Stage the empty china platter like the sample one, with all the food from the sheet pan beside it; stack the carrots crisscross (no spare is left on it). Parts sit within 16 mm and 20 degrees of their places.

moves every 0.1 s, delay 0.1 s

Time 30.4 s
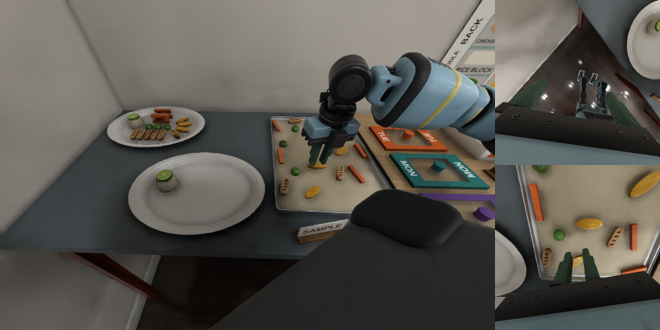C545 R547587340499600500598501521020e616542313 L411528250501600499584500554110e375510191 E468545

R555502503500499499500
R553505503e526493462
R544510502e519498469
R532513502e512499478
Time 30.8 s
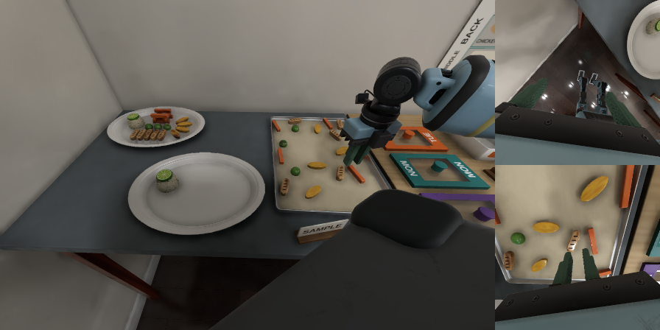C545 R571589342500600500598500522020e630538296 L411528250501600499584500554110e375509191 E468545

R517509501
hold
R500500500
hold
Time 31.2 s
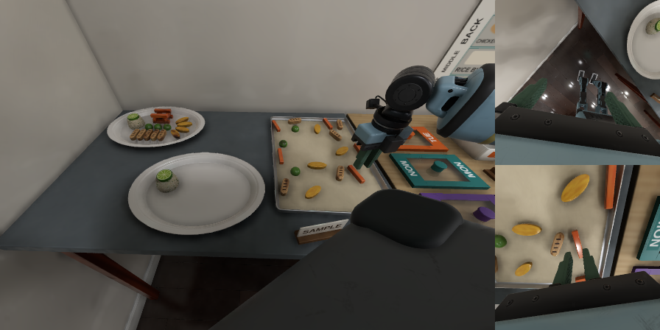C545 R577592342500600500597500522020e634538289 L411528250501600499584500554110e375509191 E468545

R500501501
R501506504500497500500
R501511506500494500500
R500514504
R500515502
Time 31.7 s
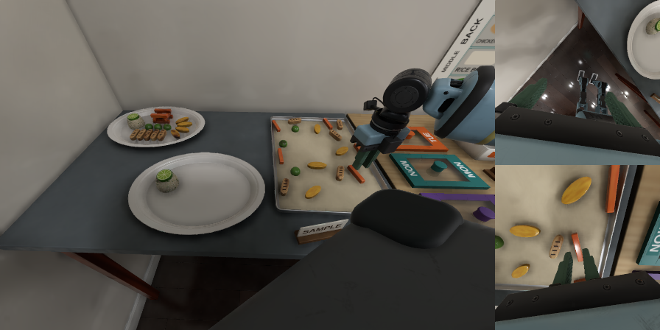C545 R577595344500600500596500527020e633538290 L411528250501600499584500554110e375510191 E468545

R500514501
R500512500
R500508499
R500505500
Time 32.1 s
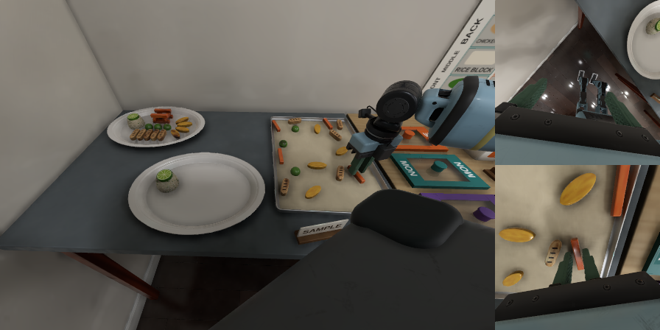C545 R577601344500600500596500527020e633538291 L411528250501600499584500554110e375510191 E468545

hold
R500501500
R500500500501500500497
R500500500500500500496
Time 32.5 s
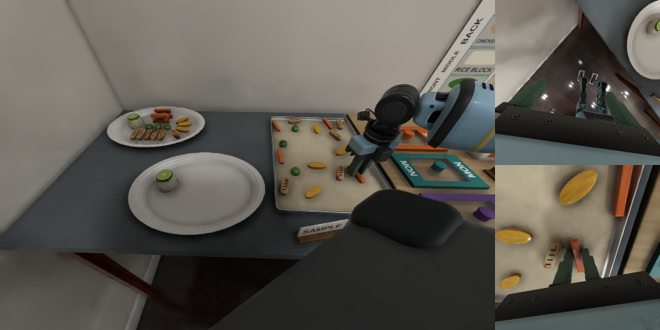C545 R577602344500600500596500527020e633538291 L411528250501600499584500554110e375510191 E468545

R500500500500500500497
hold
R500500500500500500497
hold
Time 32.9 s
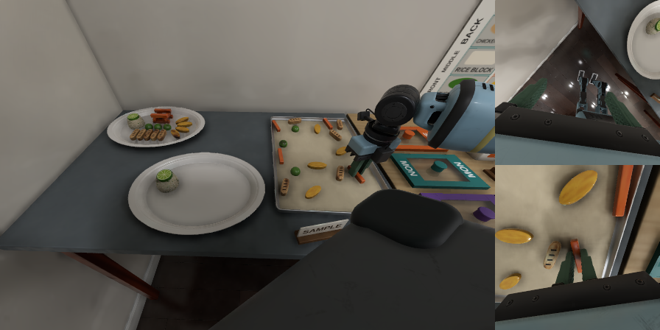C545 R577602344500600500596500527014e633538291 L411528250501600499584500554110e375510191 E468545

hold
hold
R500490500
R499479499500499500500
R492471499500495500500
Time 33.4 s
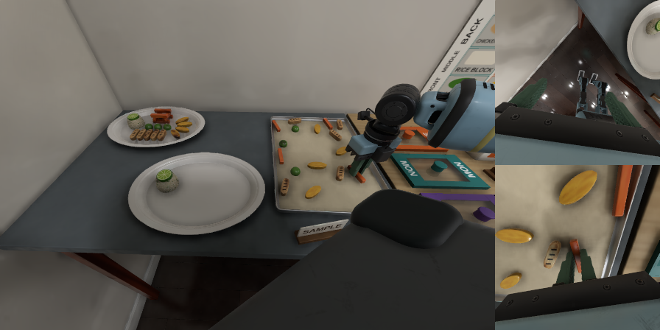C545 R577600344500600500596500527013e633538291 L411528250501600499584500554110e375510191 E468545

R481469499500491500500
R466475499500487500500
R455484498500485500500
R449492498499484500500
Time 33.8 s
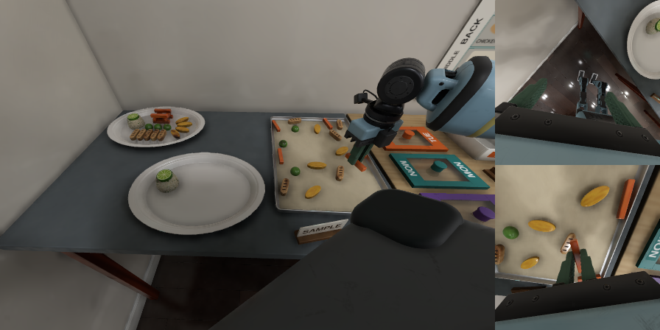C545 R569588344500600500592500539013e630539296 L411528250501600499584500554110e375510191 E468545

R447497498499484500500
R447499498500485500500
R447500497500484500500
R447500497500484500500e459503534
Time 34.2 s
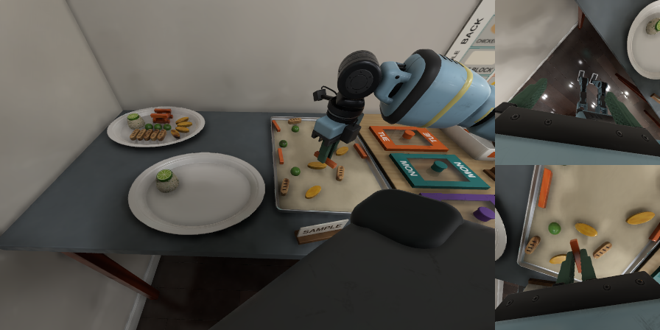C545 R546586342500600500580500560013e617542313 L411528250501600499584500554110e375509191 E468545

R447500498500484500500
R447500498500485500500
R447501497500484501500
R447500497500484501500
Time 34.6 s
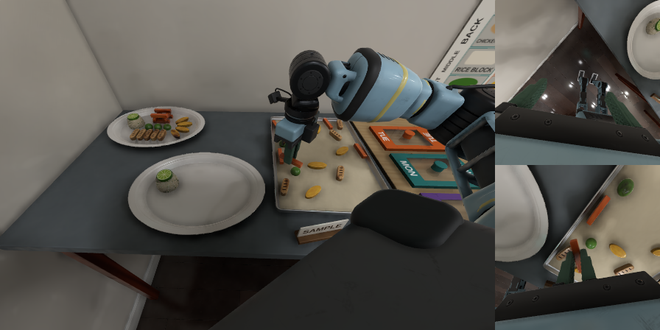C545 R523586341501600500563500578013e598544327 L411528250501600499584500554110e375509191 E468545

R448500498500484500500e450500518
R447500498501484500500e451498514
R447500497501484501500
R448500497500485501500
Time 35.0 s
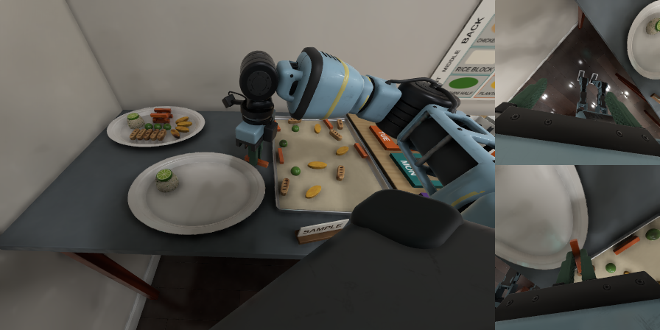C545 R500586340501600500542500591013e576544334 L411528249501600499584500554110e375509191 E468545

R448503497500485500500
R448507498500484500500
R451512498500484500500
R462518498500486501500
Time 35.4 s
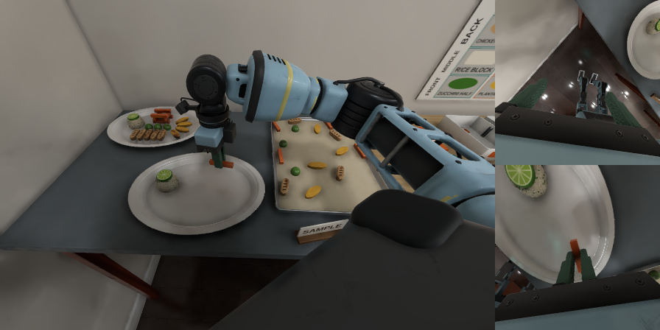C545 R477587338501600500519500598013e553545336 L411528250501600499584500554110e375510191 E468545

R474522499500489501500e477506496
R488515500501494501500
hold
R500500500500500500500
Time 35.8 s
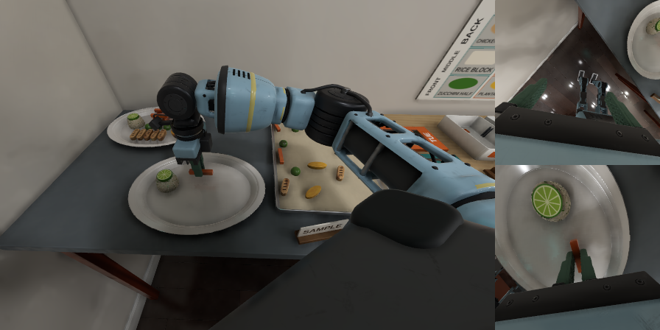C545 R465595337500600500503500600013e541547334 L411528250501600499584500554110e375509191 E468545

hold
hold
R502506500
R503512500
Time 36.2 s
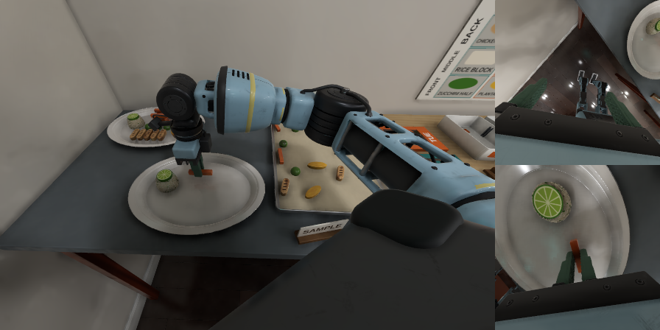C545 R464595337500600500503500600013e541547334 L411528250501600499584500554110e375509191 E468545

R502514500500501501500
R500512500
R500509500500500500500
R500506500
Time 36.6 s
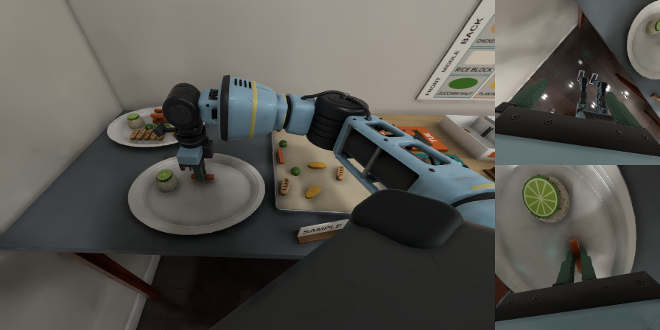C545 R465600337499600500503500600013e542550334 L411528250501600499584500554110e375509191 E468545

R500503500
R500502500500500500510
hold
hold
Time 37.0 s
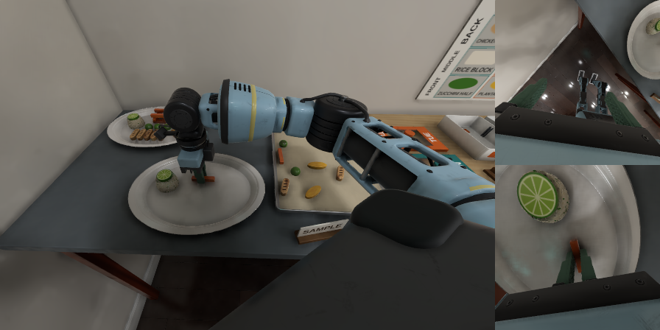C545 R465602337500600500503500600017e542551334 L411528250501600499584500554110e375509191 E468545

hold
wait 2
R500492500
R501482500500500499497
R506472499500499499500
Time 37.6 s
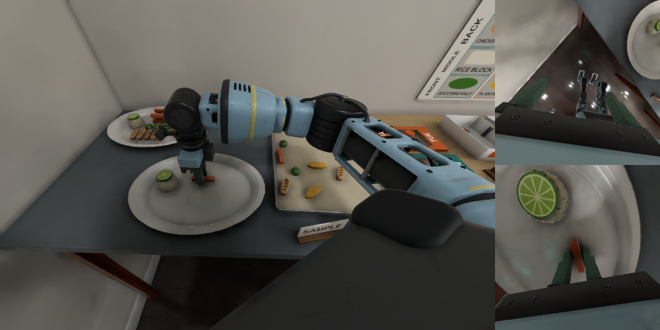C545 R465601337500600500503500600023e542551334 L411528250501600499584500554110e375509191 E468545

R513467497500498500500
R526469496500497500500
R539475494500496500500e537487505
R547485493500496500500
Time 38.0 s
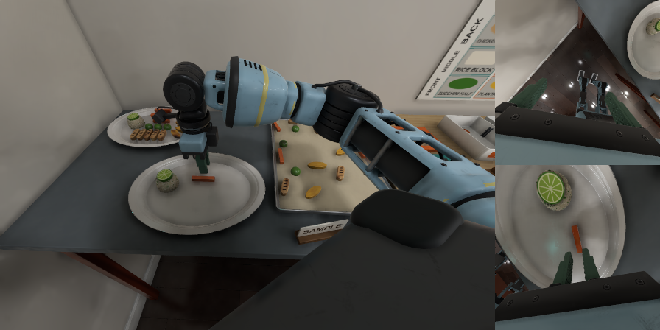C545 R471588336500600500500500600020e548545335 L411528250501600499584500554110e375510191 E468545

R550493492500496500500
R551498492500496500500
R551500491500496499500
R552501491499497499500
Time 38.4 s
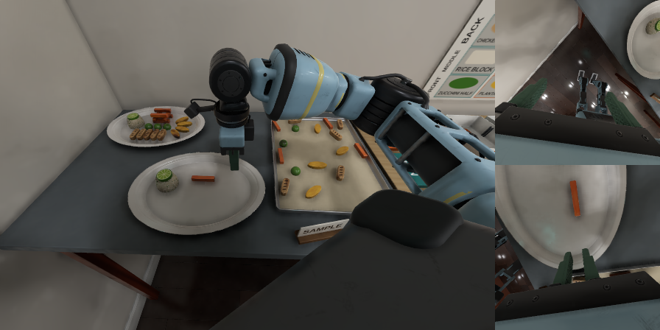C545 R493583333499600501494499600020e569543335 L411528249501600499584500554110e375509191 E468545

R551500492499497499500
R551500492500496499500
R551501491500496500500e552495477
R551500491499496500500
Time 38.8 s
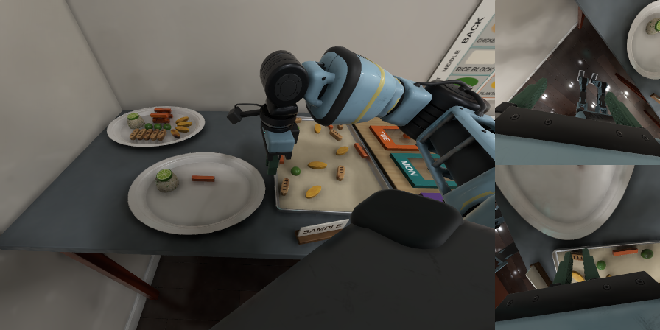C545 R515583330500600501489499599020e591544330 L411528249501600499584500554110e375509191 E468545

R551500492499496499500
R551501492500496499500
R551500492500496500500
R551499492500496500500
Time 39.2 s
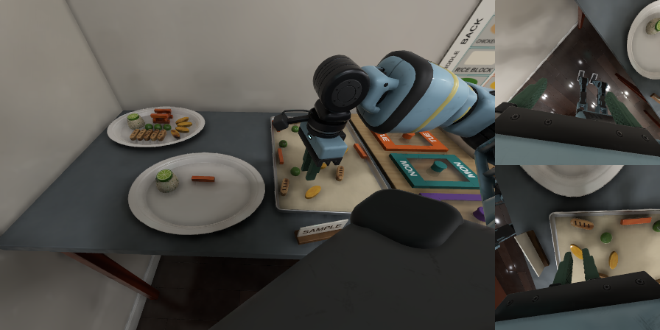C545 R537584326500600500483500599020e613542316 L411528250501600499584500554110e375510191 E468545

R551500491500497499500
R551501491500497499500
R551501492500496499500e531493444
R550505492500496500500e525498443
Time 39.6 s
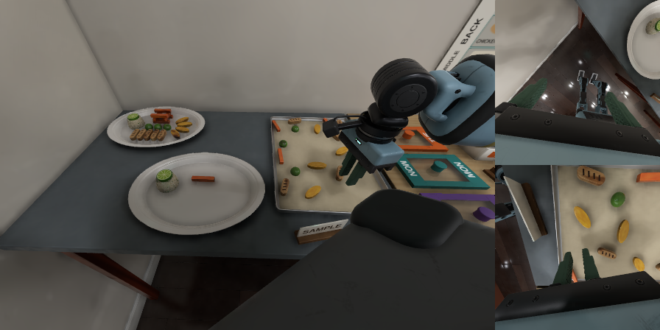C545 R563584322500600500477500597020e634537288 L411528250501600499584500554110e375510191 E468545

R548510492500496500500
R539516494500497499500
R528519496499497499500
R514512498
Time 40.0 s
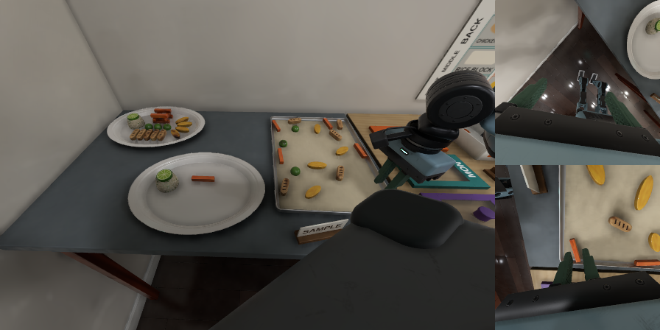C545 R580588320500600500472500596020e640536271 L411528250501600499584500554110e375509191 E468545

R504504500
hold
R500500500
R500502500
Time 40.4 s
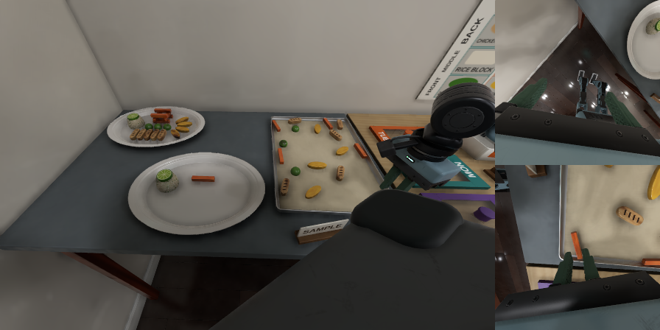C545 R584591319500600500471500596020e641535267 L411528250501600499584500554110e375509191 E468545

R498510500501499500500
R497519499
R498521499500499500500
R499518500
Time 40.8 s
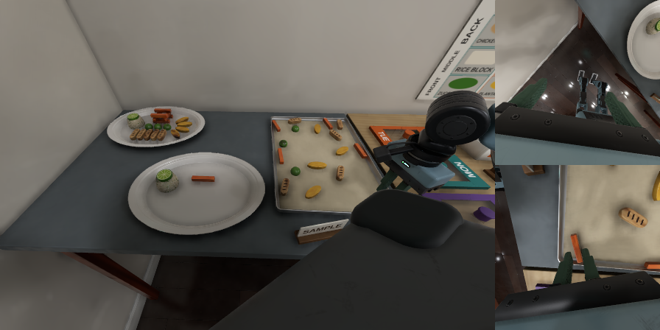C545 R583597319500600500470500595020e641535268 L411528250501600499584500554110e375509191 E468545

R500513501
R500509500
hold
hold
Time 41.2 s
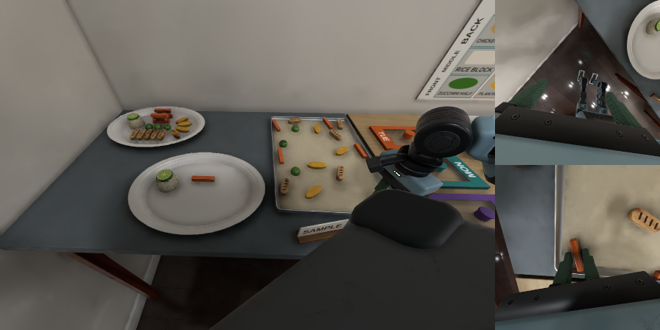C545 R583602319500600500469500595020e641534269 L411528250501600499584500554110e375509191 E468545

hold
R500500500500500500497
R500500500500500500496
R500500500500500500497
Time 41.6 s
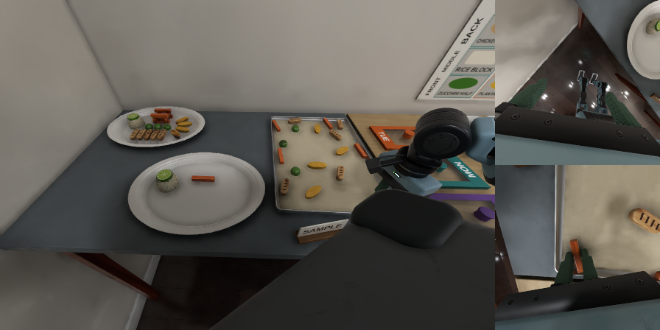C545 R583602319500600500469500595016e641534269 L411528250501600499584500554110e375509191 E468545

hold
R500500500500500500497
hold
hold
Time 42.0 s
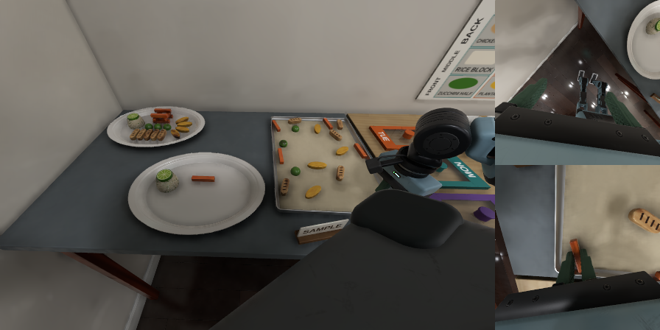C545 R583602319500600500469500595013e641534269 L411528250501600499584500554110e375509191 E468545

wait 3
R500492500e500504499
R499483500
R495473501500501500500
R488467503500503500500
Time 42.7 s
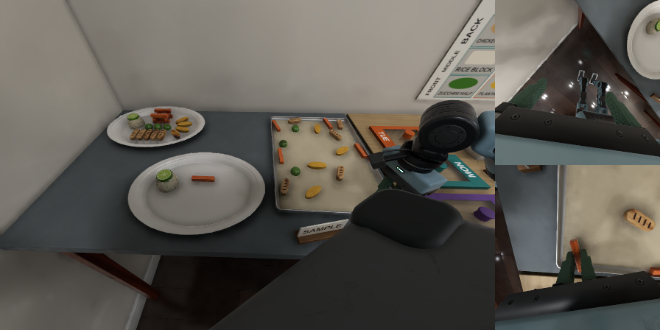C545 R582597319500600500470500595013e641535268 L411528250501600499584500554110e375509191 E468545

R474468506500503500500
R461474510500504500500
R453484512499504500500
R449492513499504501500
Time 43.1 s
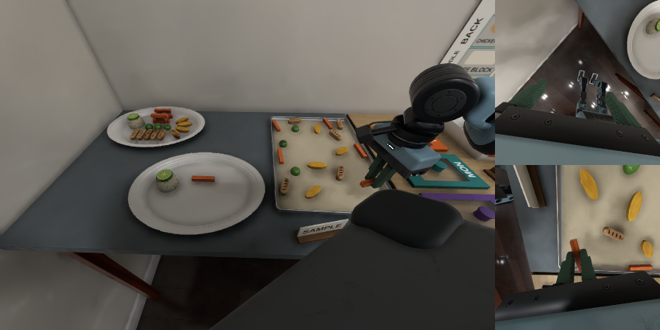C545 R569584322500600501475499597013e637536281 L411528250501600499584500554110e375509191 E468545

R448497513500504501500
R448500513500504500500
R448501513500504500500
R448500513500504500500e456505545
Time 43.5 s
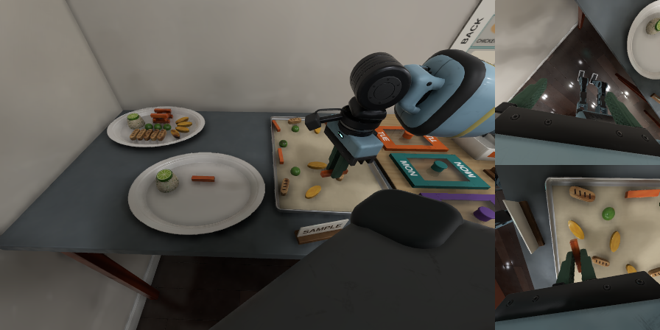C545 R547583328501600500481500598013e623540306 L411528250501600499584500554110e375509191 E468545

R448500513500504501500e453502539
R448500513501504501500e453504534
R449500512500503500500
R448499513500503500500
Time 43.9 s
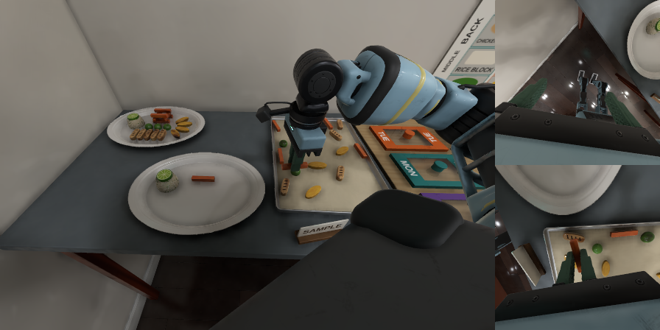C545 R524583333500600500486500599013e602542324 L411528250501600499584500554110e375509191 E468545

R448500513500504501500
R449501512500504501500
R449500513501504500500
R449500513501504500500
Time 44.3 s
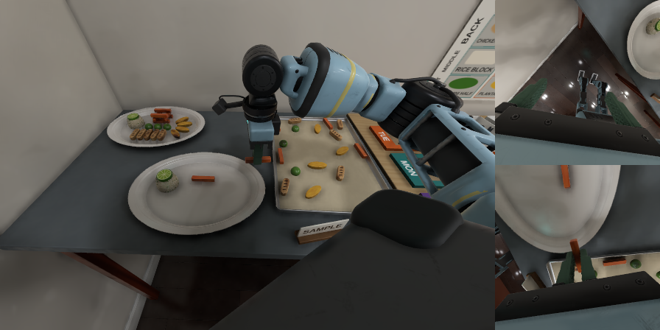C545 R501583338500600500492500600013e579544333 L411528249501600499584500554110e375509191 E468545

R449501513500504501500e452496505
R449504513500504501500
R451511513501504501500
R456520511501503500500
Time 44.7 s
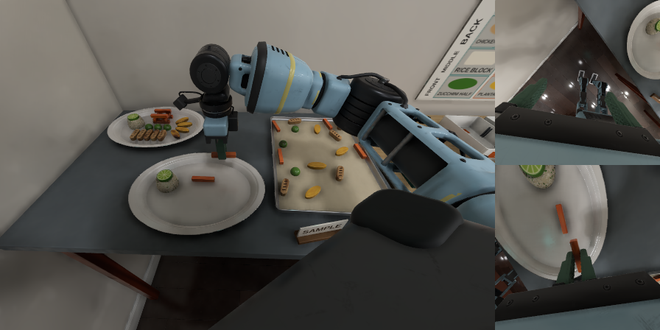C545 R478585344500600500499500600013e556543336 L411528250501600499584500554110e375510191 E468545

R467525509500503500500
R479527506500503501500
R491517504
hold
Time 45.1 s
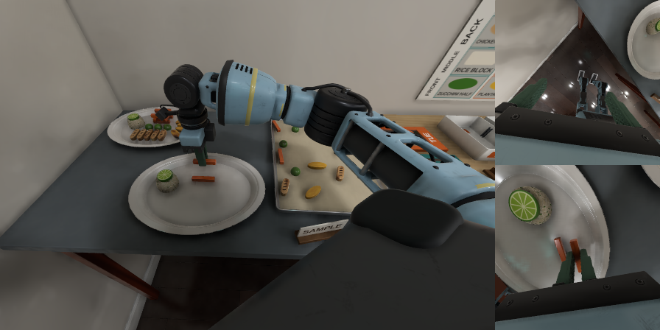C545 R465595347500600500503500600013e541547334 L411528250501600499584500554110e375510191 E468545

hold
R500500500
R500502500
R501507500
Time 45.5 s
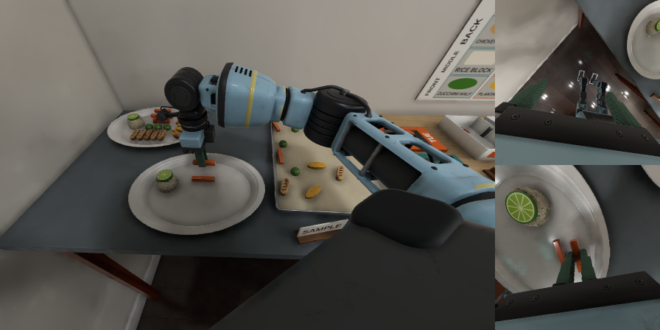C545 R465595347500600500503500600013e541548334 L411528250501600499584500554110e375510191 E468545

R502512500
R501513500
R500511500
R500509500
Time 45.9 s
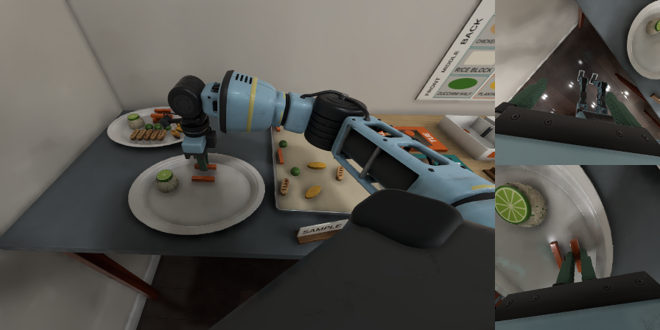C545 R466600347500600500503500600013e542550334 L411528250501600499584500554110e375510191 E468545

R500506500
R500504500500500499500
R500502500500500499510
hold
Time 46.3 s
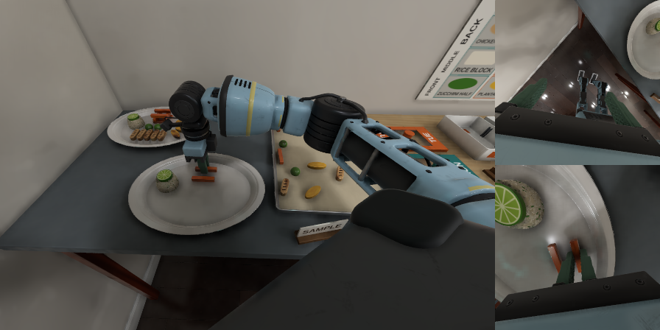C545 R466602347500600500503500600013e541552334 L411528250501600499584500554110e375510191 E468545

hold
hold
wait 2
R500492500
R501483501500501501496
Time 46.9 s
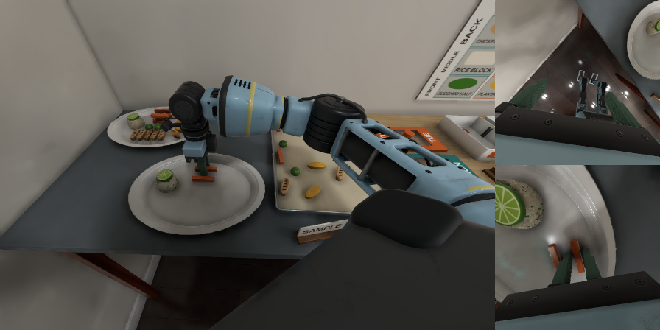C545 R466602347501600500503500600023e541552334 L411528250501600499584500554110e375510191 E468545

R508475506500505501500e507484504
R516473514500511500500
R527479523500517500500
R535486530500522500500
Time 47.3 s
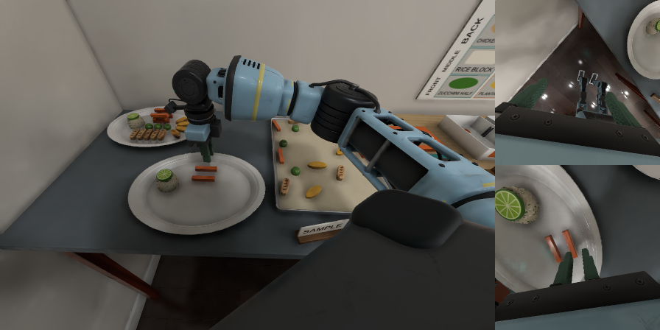C545 R471591351500600500515500599019e545546335 L411528249501600499584500554110e375509191 E468545

R539494534500524500500
R539497535500524500500
R539500534500523500500
R539500534500523500500e523497500
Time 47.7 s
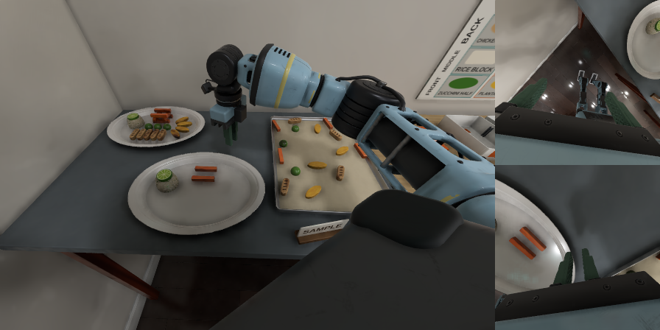C545 R487588366500600500549500587019e556545336 L411528249501600499584500554110e375509191 E468545

R540500534500524500500e520495500
R539500534500524500500
R539501534500524500500
R539501534500523500500
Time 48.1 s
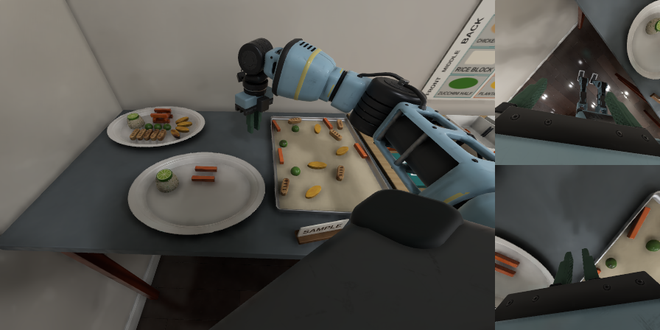C545 R506589383500600500580500561019e567544336 L411528249501600499584500554110e375509191 E468545

R539501534500523500500
R538503533500523500500
R533506528500519499500
R525507522500514499500
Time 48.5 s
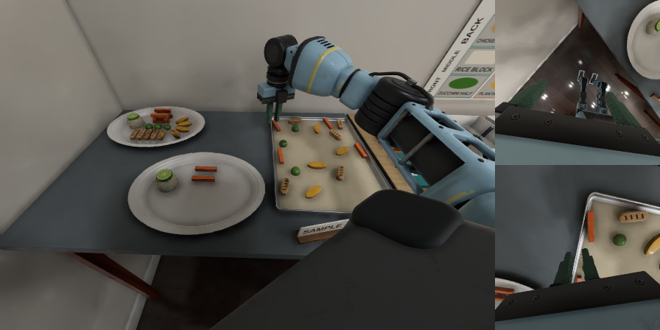C545 R521590396499600500594501534019e568544335 L411528249501600499584500554110e375509191 E468545

R513505513501507500500
R504501504501502500500
hold
hold
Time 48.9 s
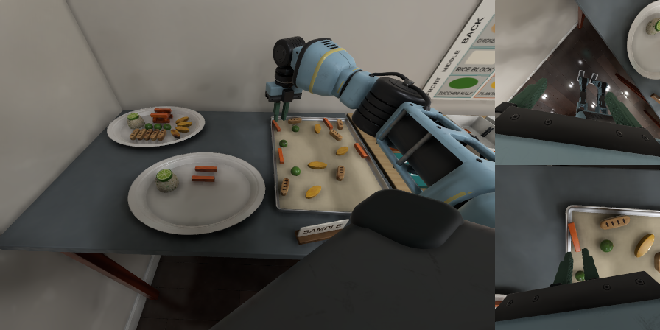C545 R526591401500600500597500525019e567544336 L411528249501600499584500554110e375509191 E468545

R500511500500499500500
R500521500500498499500e502506498
R500522500
R500517500
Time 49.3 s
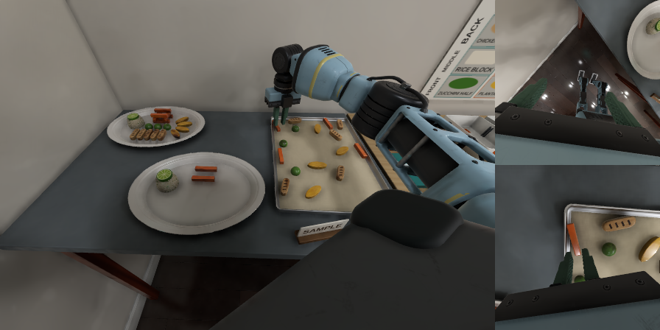C545 R526597401501600500596499526019e567545335 L411528249501600499584500554110e375509191 E468545

R500513499
R500508500
R500504500
hold
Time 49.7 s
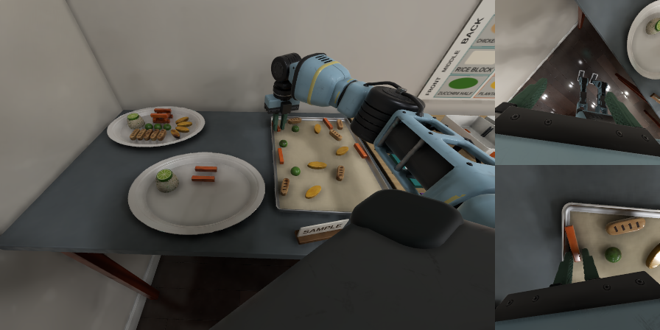C545 R526602401501600500596499527019e567548335 L411528249501600499584500554110e375509191 E468545

hold
R500500500500500500497
R500500500500500500496
R500500500500500500497
hold
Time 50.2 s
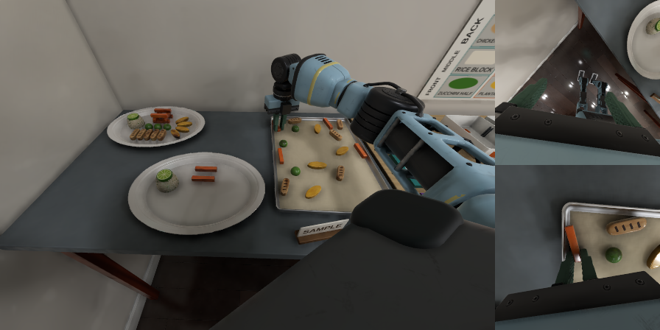C545 R526602401501600500596499527013e567548335 L411528249501600499584500554110e375509191 E468545

R500500500500500500497
hold
hold
R500500500500500500496
R500500500500500500508
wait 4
R500492500500500501500
R499483499
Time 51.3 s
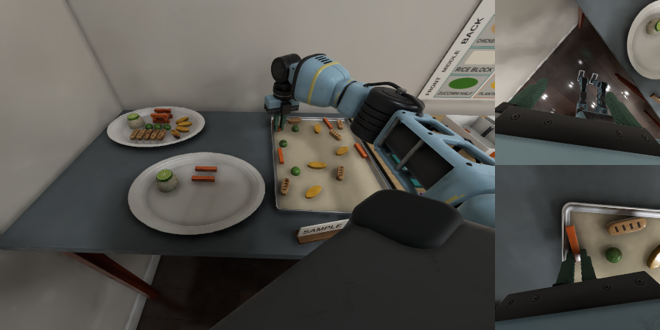C545 R526602401501600500596499527013e567548335 L411528249501600499584500554110e375509191 E468545

R494474495500502501500
R488469489500503500500
R478472479500504500500
R469480470500504500500e503493500
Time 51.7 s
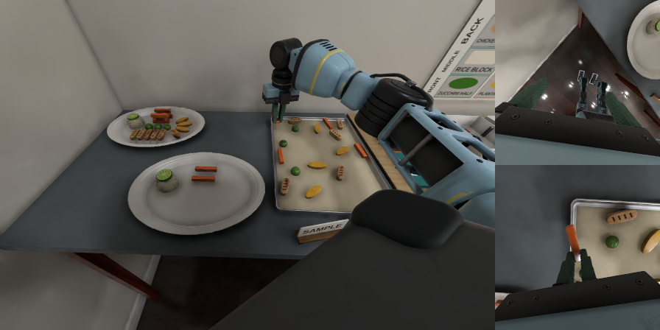C545 R522590397500600500597500524013e568544335 L411528249501600499584500554110e375509191 E468545

R464489466500504500500e500497500
R462495464499505500500e494500501
R461499464499505500500
R461499464500504500500
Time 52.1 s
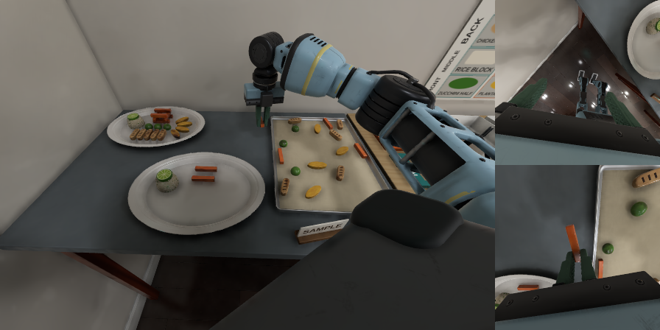C545 R507586382500600500599500517013e568543335 L411528249501600499584500554110e375509191 E468545

R462500464499504500500
R462500464499505501500
R462500464500505501500e480500501
R462500463500505500500e477499500
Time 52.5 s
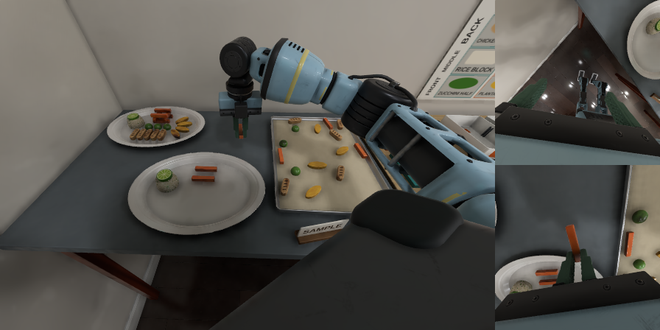C545 R490586366499600500600501510013e561545336 L411528249501600499584500554110e375509191 E468545

R461500464500505500500e473500499
R461501464500504500500e471501498
R461501464499504500500
R463502465499504500500
